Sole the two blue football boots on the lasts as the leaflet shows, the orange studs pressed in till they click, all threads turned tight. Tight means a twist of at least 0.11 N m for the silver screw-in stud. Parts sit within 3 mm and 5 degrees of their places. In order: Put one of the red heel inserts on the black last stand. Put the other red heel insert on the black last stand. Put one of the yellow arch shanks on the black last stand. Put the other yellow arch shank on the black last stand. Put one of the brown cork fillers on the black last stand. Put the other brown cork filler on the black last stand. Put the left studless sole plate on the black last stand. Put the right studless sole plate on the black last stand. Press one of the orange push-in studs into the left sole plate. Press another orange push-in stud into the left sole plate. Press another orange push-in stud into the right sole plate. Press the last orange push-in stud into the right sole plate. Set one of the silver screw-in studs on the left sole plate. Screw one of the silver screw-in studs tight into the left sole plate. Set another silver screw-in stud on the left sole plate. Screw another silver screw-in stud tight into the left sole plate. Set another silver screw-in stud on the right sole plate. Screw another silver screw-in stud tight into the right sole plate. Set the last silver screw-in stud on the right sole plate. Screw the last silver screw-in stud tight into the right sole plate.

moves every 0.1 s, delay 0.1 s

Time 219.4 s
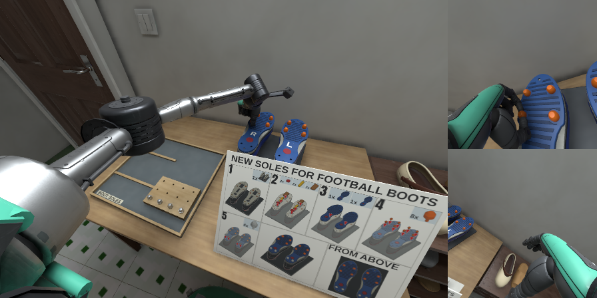C545 R613503299500600500535500594096t515488623i521606624m504606625r487607622l472604602e604489199 L521606391500600501503501400004t518467606i519441608m506455563r489457556l478458551e452551315 E520539

L501496499t501489494i501512493
Lt501491495i502510494r500499499
L500496500
Li502511494
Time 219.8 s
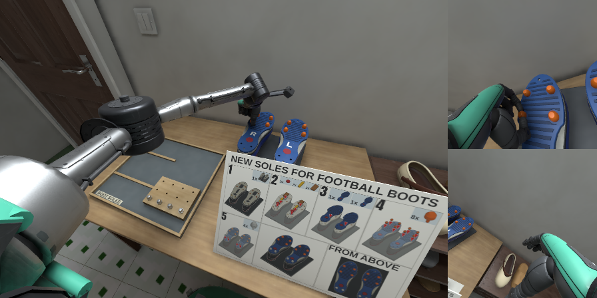C545 R613503299500600500535500594096t515488623i521606624m504606625r487607622l472604602e604488199 L521606390500600500503500400004t517467606i518441609m506455563r489457556l478458551e452551314 E520539

hold
Lt501493496i501508495
Lt501498499i501503499
Lt501500500i501499500
